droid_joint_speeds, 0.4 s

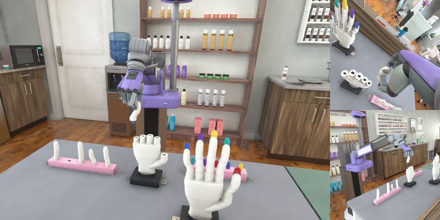R joints 1 107 208 -6 -73 12, 813 -16 1096, -4 3 -100, 97 -23 -4, 2, tips 18 31 104, 18 63 105, 7 33 70, -8 29 65, -17 31 57. Torso joints 600. Base. Camera 1468 64 1317, -95 3 -32, 2 100 3

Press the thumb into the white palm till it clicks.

[-0.24, 0.03, 0.025, -0.08, -0.03, 0.22, 1.00, 0.000, 0.000, 0.000, 0.000, 0.000, 0.000, 0.000, 0.000, 0.000, 0.000, 0.000, 0.000, 0.000, 0.000, 0.000, 0.000, 0.000, 0.000, 0.000]
